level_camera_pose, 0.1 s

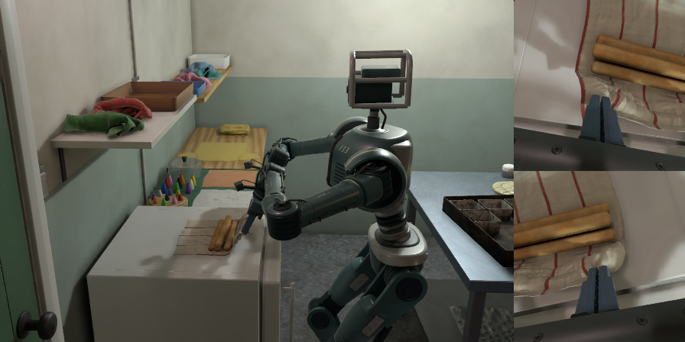R -15 694 1654, -43 90 2, 8 1 100, 2. L -36 693 1481, -42 91 4, 9 0 100, 2. Base. Camera 773, 0 32 95, 100 0 0
R496673663457590502508501600002 L491673620458591504509500600002 B500500500

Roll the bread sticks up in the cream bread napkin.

R493671664464593502508501600000 L488670620466594504509499600000
